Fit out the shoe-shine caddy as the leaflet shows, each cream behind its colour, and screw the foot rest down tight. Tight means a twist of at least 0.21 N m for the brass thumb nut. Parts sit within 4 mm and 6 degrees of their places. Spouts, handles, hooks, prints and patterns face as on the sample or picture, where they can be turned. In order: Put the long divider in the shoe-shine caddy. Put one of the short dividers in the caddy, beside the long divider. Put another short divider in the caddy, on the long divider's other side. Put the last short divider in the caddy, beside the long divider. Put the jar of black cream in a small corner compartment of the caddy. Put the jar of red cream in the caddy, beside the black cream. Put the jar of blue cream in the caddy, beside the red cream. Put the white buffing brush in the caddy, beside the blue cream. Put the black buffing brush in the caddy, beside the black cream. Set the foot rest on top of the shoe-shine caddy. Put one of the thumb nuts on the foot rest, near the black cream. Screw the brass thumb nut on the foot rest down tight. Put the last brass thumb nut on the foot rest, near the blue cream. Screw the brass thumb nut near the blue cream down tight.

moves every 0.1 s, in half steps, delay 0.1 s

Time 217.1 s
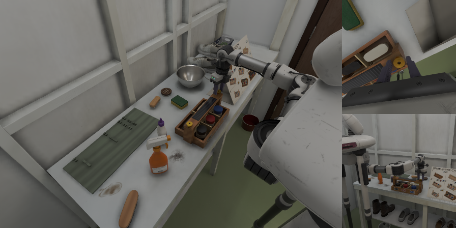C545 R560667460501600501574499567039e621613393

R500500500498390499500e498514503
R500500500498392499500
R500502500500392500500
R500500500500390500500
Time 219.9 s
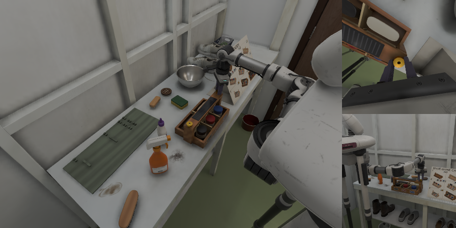C545 R560667460501600501499499600028e621615393

R500502500502610501500
R500502500500608500500
R500502500500608500500
R500502500500610500500
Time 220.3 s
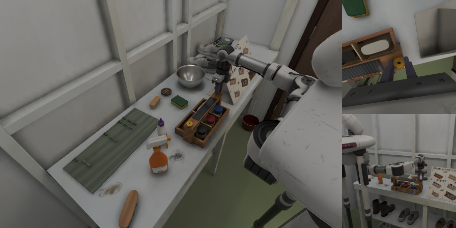C545 R560667460501600501571499570028e621614393

R500502500502610501500e500496500
R500502500500610500500
R500502500500610500500
R500502500500610500500
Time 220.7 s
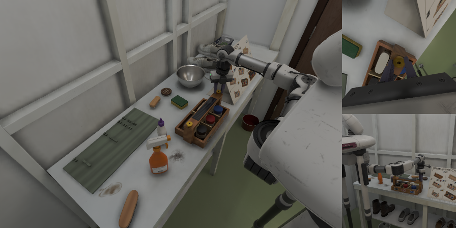C545 R560667460501600501600499497028e621612392

R500502500500610500500
R500502500502610501500
R500502500502610501500
R500500500500610500500e497492501
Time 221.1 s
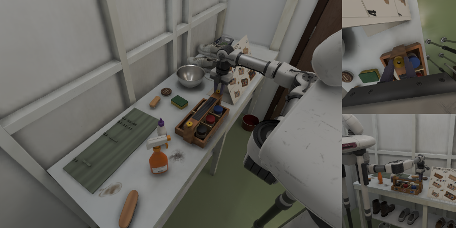C545 R560667460501600501566500425027e621610392

R500500500500610500500
R500502500502610501500
R500502500502606501512
R500500500502588501500
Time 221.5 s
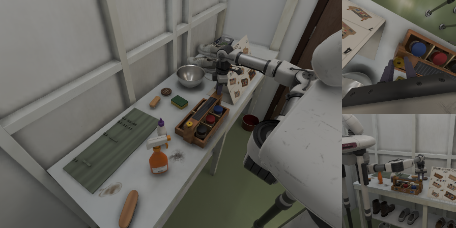C545 R560667460501600501492501400027e620607392

R500500500500564500500
R500500500500534500500
R500500500502512501500
hold
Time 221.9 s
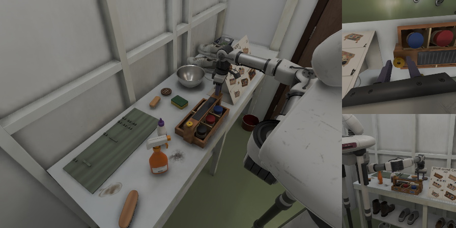C545 R560667460501600500454501411039e620605392

hold
hold
hold
R500500500500484500500
R500500500500464500500
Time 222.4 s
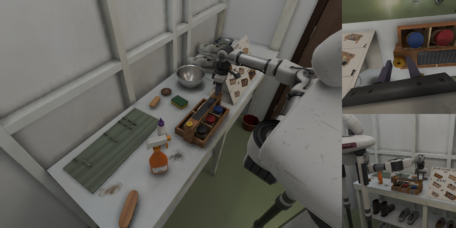C545 R560667460501600501455501411039e620605392

R500500500500434500500e500514504
R500500500498406499500
R500500500498394499500
R500500500501390498500
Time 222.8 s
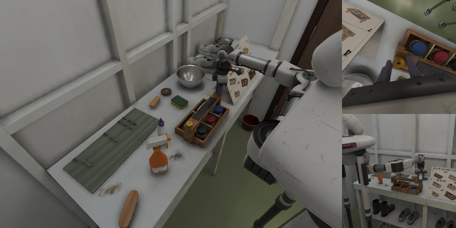C545 R560667460501600500508500400039e621607392

R500500500500390500500
R500500500500390500500
R500500500500390500500
R500500500498390499500e502516501
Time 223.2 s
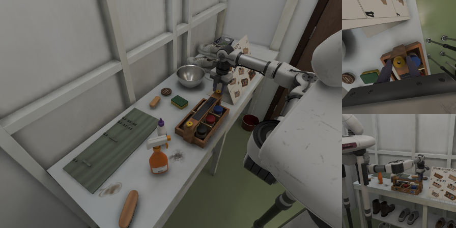C545 R560667460501600501578500437039e621610392

R500500500498390499500
R499500502500390500500
R500502500500392500500
R500500500500392500500
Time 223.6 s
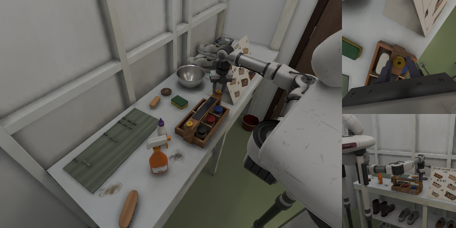C545 R560667460501600501599499513039e621612393

R500500500500390500500
R500500500501390498500
R500500500501390498500
R500500500498390499500
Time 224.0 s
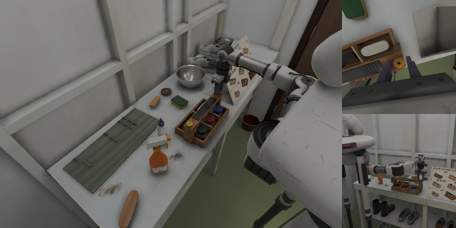C545 R560667460501600501559498581039e621614393

R500500500498390499500
R500500500500390500500
R500500500500390500500e503516499
R500500500498390499500
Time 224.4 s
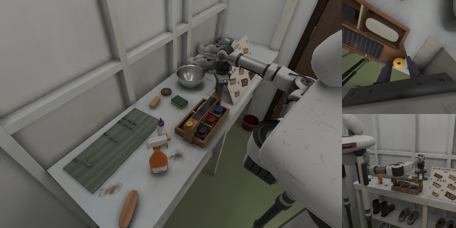C545 R560667460501600501492499600039e621615393

R500500500498390499500
R500500500498390499500
R500500500500390500500
R500500500500390500500
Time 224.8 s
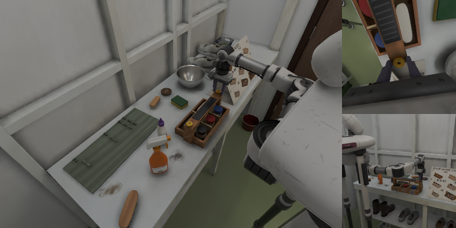C545 R560667460501600501422500562039e621617393

R500502500498390499500
R500500500499394497461
R500500500500414500500
R500500500500438500500
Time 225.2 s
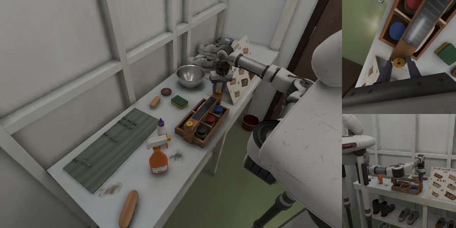C545 R560667460501600501402502479039e621617393

R500500500500466500500
R500500500500490500500
R500500500500514500500
R500500500500534500500
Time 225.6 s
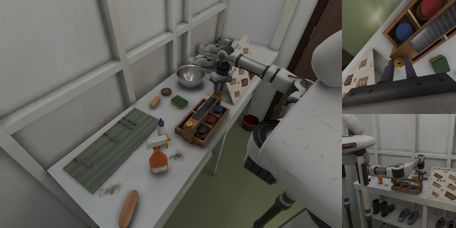C545 R560667460501600501408501460027e621618393

R500500500500566500500
R500500500500594500500
R500500500500606500500e500502500
R500500500502610501500
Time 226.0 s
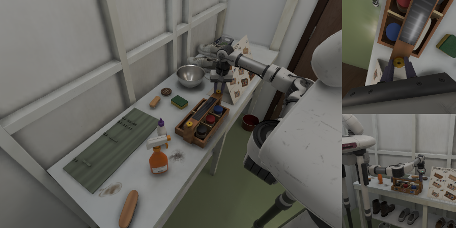C545 R560667460501600501401501513027e621617393

R500500500502610501500
R500500500502610501500
R500500500502610501500
R500500500502610501500
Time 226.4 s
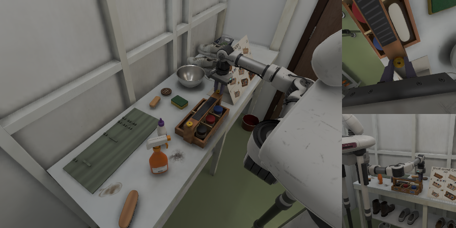C545 R560667460501600501441500581027e621617393

R500500500502610501500
R500500500502610501500
R500500500502610501500
R500500500503610499500
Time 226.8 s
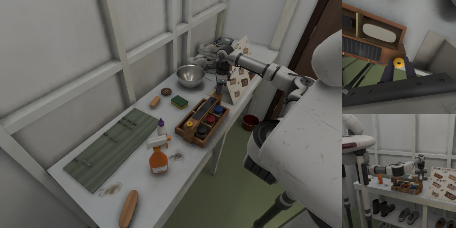C545 R560667460501600500508500600027e621615393

R500500500503610499500e501498498
R500500500503610499500
R500500500503610499500
R500500500503610499500
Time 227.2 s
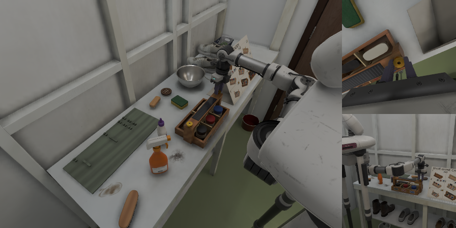C545 R560667460501600500584499554027e621614393

R500500500503610499500
R500500500503610499500
R500500500503610499500
R500500500500610500500
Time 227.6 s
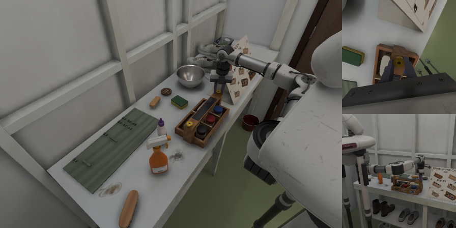C545 R560667460501600501597499476027e621612392

R500500500500610500500e500496500
R500500500502610501500
R500500500502610501500
R500500500502610501500
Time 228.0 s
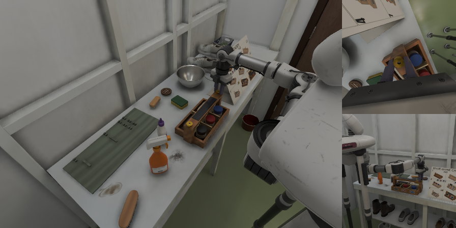C545 R560667460501600501558500419027e621610392

R500500500502610501500
R500500500502606501512
R500500500502586501500
R500500500502562501500
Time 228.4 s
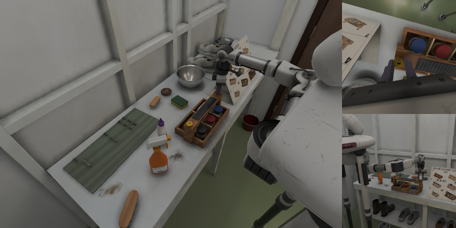C545 R560667460501600500474501403027e620607392

R500500500502534501500
hold
hold
R500500500500500500500
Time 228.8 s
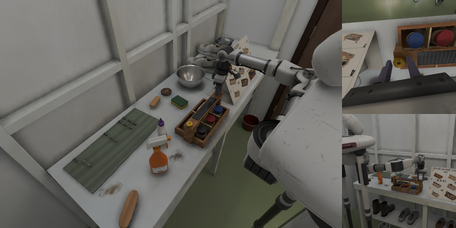C545 R560667460501600501454501411039e620606392

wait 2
R500500500500484500500
R500500500500464500500
R500500500500434500500
R500500500501406498500
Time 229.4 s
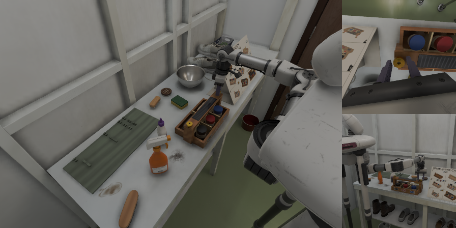C545 R560667460501600501471501404039e621606392

R500500500501394498500e501516503
R500500500498390499500
R500500500498390499500
R500500500500390500500
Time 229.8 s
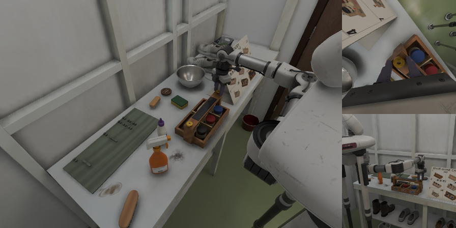C545 R560667460501600501547500412039e621609392

R500502500500390500500
R500500500500390500500
R500500500500390500500
R500500500499388497500
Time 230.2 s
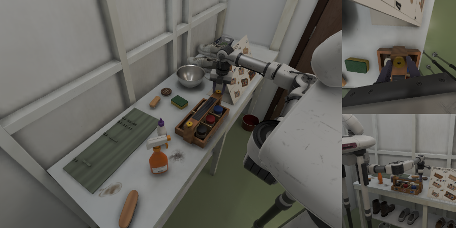C545 R560667460501600501593500464039e621611392

R500500500499388497500
R500500500500390500500e501516503
R500500500500390500500
R500500500500390500500
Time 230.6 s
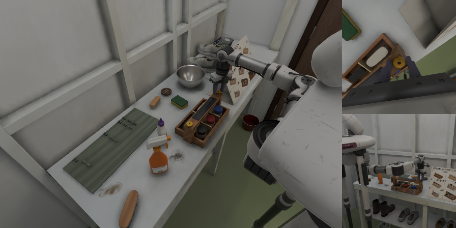C545 R560667460501600501585498553039e621614393

R500500500498390499500
R502500501498390499500
R500500500498390499500
R500500500500390500500
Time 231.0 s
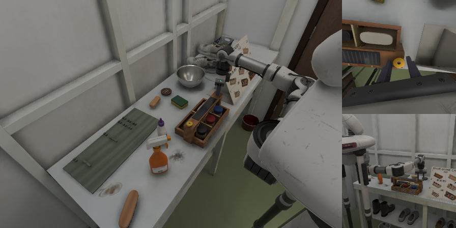C545 R560667460501600501520499598039e621615393

R500500500500390500500
R500500500500390500500
R500500500498388499500
R500500500498392499461
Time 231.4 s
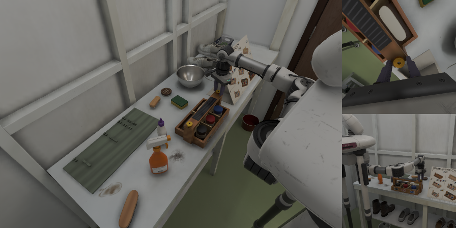C545 R560667460501600501442500582039e621616393

R500500500500412500500
R500500500500436500500
R500500500500466500500
hold
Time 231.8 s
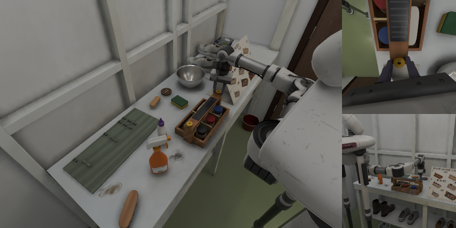C545 R560667460501600501407501536028e621617393

hold
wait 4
R500500500500514500500e499506502
R500500500500534500500
R500500500500564500500
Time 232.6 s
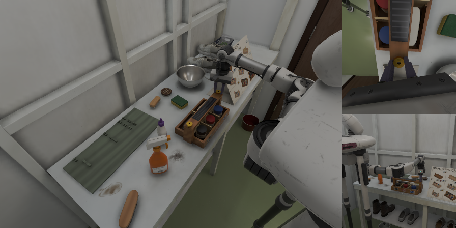C545 R560667460501600501407501536027e621617393

R500500500500590500500
R500500500502602501500
R500500500502606501500
R500500500502606501500
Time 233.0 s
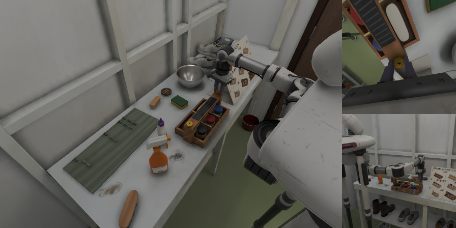C545 R560667460501600501445500584027e621616393

R500500500502606501500
R500500500502606501500
R500500500502606501500e500498500
R500500500503606499500
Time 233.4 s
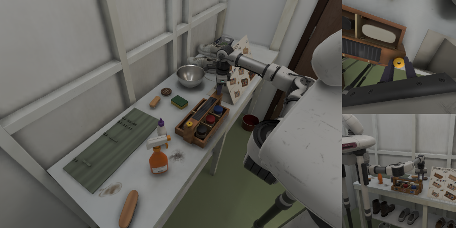C545 R560667460501600500520500598027e621615393

R500500500503606499500
R500500500503606499500
R500500500503602499500
R500500500503582499500
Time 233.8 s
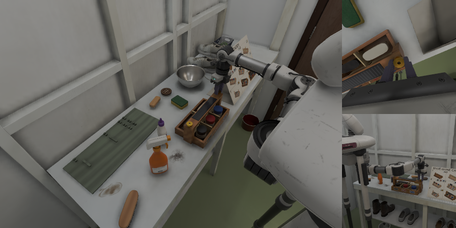C545 R560667460501600500583499555027e621614393

R500500500503562499500
R500500500502552501500
R500500500500550500500e499504502
R500500500500550500500
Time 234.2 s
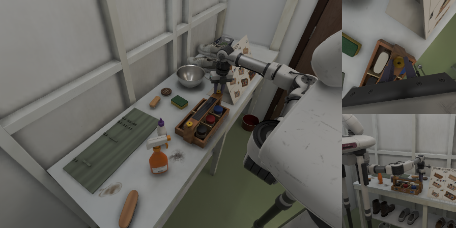C545 R560667460501600501600499507027e621612392

R500500500500552500500
R500500500500552500500
R500500500500550500500
R500500500500550500500
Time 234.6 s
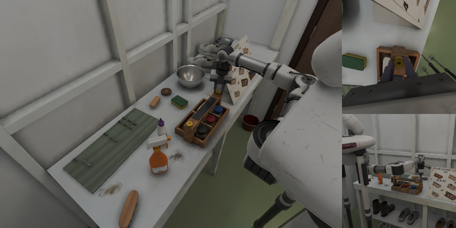C545 R560667460501600501596499474027e621612393

R500500500502550501500
R500500500502550501500
R500500500500550500500
R500500500500552500500
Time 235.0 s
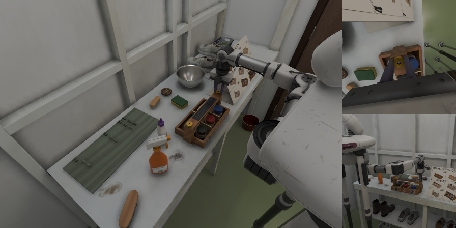C545 R560668460501600501578500437027e621611392

R500500500500482500500
hold
hold
hold
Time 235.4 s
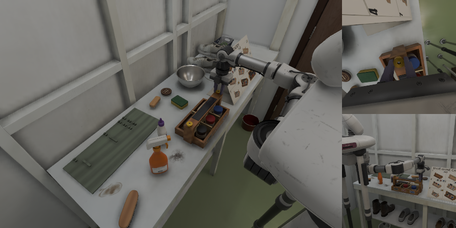C545 R560668460501600501576500435027e621611392

hold
R500500500500504500500
R500500500500510500500
R500500500500512500500
R500500500500512500500
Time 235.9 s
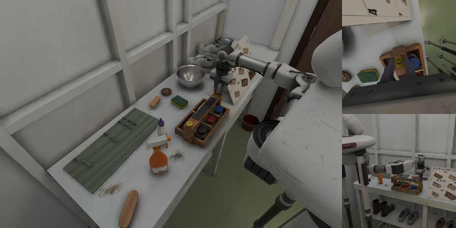C545 R560668460501600501574500433027e621611392

hold
hold
R500500500500504500500
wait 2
R500500500500502500515
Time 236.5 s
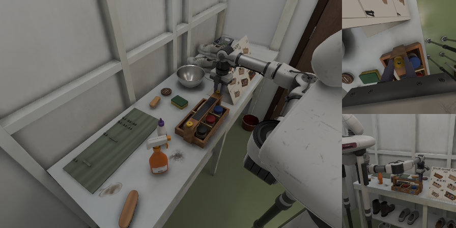C545 R560668460501600501572500431027e621611392

hold
hold
hold
hold
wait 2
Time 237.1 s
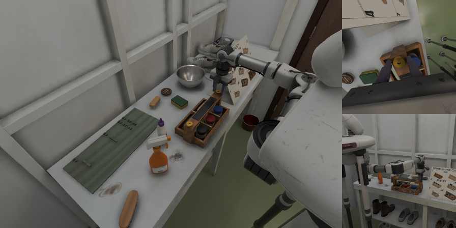C545 R560668460501600501572500430042e621611392

hold
R500484500
R500466500
R503444499
R507432493
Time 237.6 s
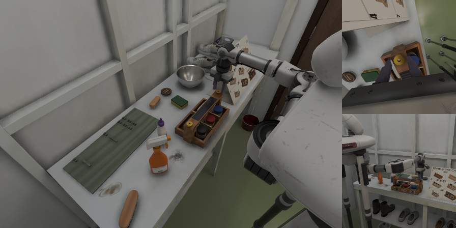C545 R560663460501600501571500430042e621609392

R525426476
R539432458
R545446453
R543460456
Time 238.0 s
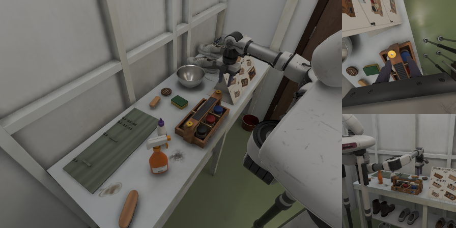C545 R565649455501600501571500430042e624601387

R531474467
R520482480
R510492488
hold
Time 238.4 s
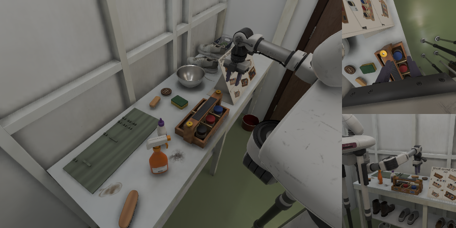C545 R572643447501600501571500430042e630598379

R500500500
hold
hold
hold
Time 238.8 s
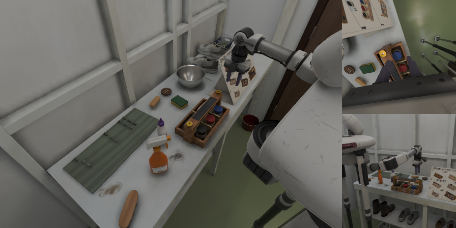C545 R572642447501600501571500430042e631598379

hold
hold
hold
hold
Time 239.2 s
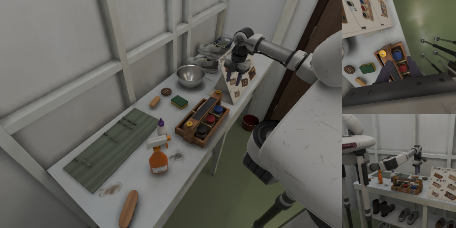C545 R572642447501600501571500430042e631598379

hold
hold
hold
hold
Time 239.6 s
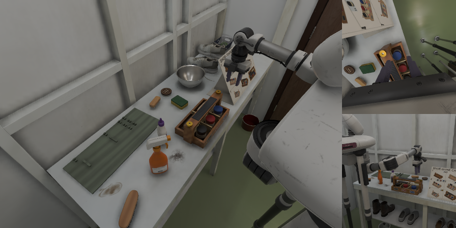C545 R572642447501600501571500430042e631598379

done
